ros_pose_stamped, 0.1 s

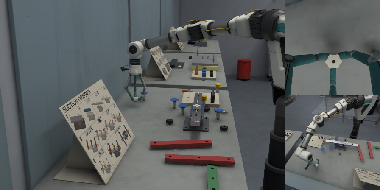R 478 -716 47, 0 0 -100, -94 -33 0, 26, tips 0 -17 197, 17 11 199, -17 11 199. Base. Camera 907 1117 603, -24 -93 -27, -97 25 0
pose: {position: {x: 0.4784, y: -0.7158, z: 0.0469}, orientation: {x: 0.816, y: -0.578, z: 0.001, w: 0.002}}
gripper: {position: 0.0255}
thumb: {thumb_x: 0.0000, thumb_y: -0.0166, thumb_z: 0.1970}
index: {index_x: 0.0170, index_y: 0.0113, index_z: 0.1988}
middle: {middle_x: -0.0172, middle_y: 0.0112, middle_z: 0.1988}
base: {forward: 0.0000, left: 0.0000, turn_left: 0.000}

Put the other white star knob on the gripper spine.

pose: {position: {x: 0.4782, y: -0.7161, z: 0.0548}, orientation: {x: 0.816, y: -0.578, z: 0.000, w: 0.002}}
gripper: {position: 0.0616}
thumb: {thumb_x: 0.0000, thumb_y: 0.0249, thumb_z: 0.1766}
index: {index_x: -0.0375, index_y: -0.0217, index_z: 0.1626}
middle: {middle_x: 0.0369, middle_y: -0.0226, middle_z: 0.1628}
base: {forward: 0.0000, left: -0.0001, turn_left: 0.000}
